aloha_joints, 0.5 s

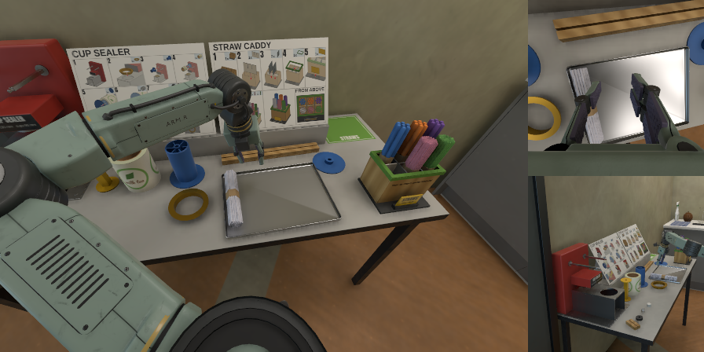R joints -57 108 83 112 -102 -73 131, 729 -60 127, 25 -17 -95, -16 -98 13, 49. Torso joints 569. Base. Camera 235 -14 550, 69 -12 -72, -17 -98 0
[-0.987, 1.884, 1.447, 1.961, -1.789, -1.279, 2.279, 0.40, 0.569, 0.000, 0.000, 0.000]

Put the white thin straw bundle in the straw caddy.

[-0.917, 1.857, 1.558, 1.746, -1.844, -1.504, 2.323, 0.40, 0.569, 0.000, 0.000, 0.000]
